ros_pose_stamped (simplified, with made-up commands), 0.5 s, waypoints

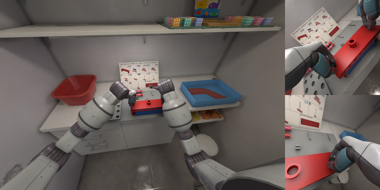R 637 -267 992, 0 0 -100, 76 -65 0, 16, tips 26 39 153, 29 78 155, 5 74 153. L 637 -2 993, -1 0 -100, -94 35 0, 18, tips 21 -38 153, 30 -78 154, 5 -75 155. Base. Head -8 42. Camera 116 -11 1551, 74 -10 -67, -14 -99 0
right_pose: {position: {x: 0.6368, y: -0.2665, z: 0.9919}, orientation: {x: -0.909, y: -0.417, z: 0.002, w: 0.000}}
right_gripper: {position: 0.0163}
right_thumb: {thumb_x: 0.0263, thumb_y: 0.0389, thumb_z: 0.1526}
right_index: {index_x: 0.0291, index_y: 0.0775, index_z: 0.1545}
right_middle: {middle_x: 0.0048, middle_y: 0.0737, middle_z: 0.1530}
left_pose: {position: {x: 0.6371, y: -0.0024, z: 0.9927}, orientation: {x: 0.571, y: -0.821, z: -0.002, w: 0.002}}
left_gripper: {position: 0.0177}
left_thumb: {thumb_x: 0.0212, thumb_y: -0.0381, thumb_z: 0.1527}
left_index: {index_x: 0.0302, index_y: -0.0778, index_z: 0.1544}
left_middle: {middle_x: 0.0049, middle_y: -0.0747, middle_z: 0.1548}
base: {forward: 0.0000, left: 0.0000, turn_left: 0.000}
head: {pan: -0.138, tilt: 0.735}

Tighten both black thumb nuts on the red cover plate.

right_pose: {position: {x: 0.6373, y: -0.2676, z: 0.9918}, orientation: {x: -0.910, y: -0.415, z: 0.002, w: 0.001}}
right_gripper: {position: 0.0186}
right_thumb: {thumb_x: 0.0261, thumb_y: 0.0380, thumb_z: 0.1526}
right_index: {index_x: 0.0289, index_y: 0.0790, index_z: 0.1548}
right_middle: {middle_x: 0.0047, middle_y: 0.0749, middle_z: 0.1531}
left_pose: {position: {x: 0.6368, y: -0.0018, z: 0.9928}, orientation: {x: 0.570, y: -0.822, z: -0.006, w: 0.005}}
left_gripper: {position: 0.0201}
left_thumb: {thumb_x: 0.0212, thumb_y: -0.0371, thumb_z: 0.1527}
left_index: {index_x: 0.0307, index_y: -0.0790, index_z: 0.1545}
left_middle: {middle_x: 0.0049, middle_y: -0.0758, middle_z: 0.1549}
base: {forward: -0.0002, left: -0.0001, turn_left: 0.000}
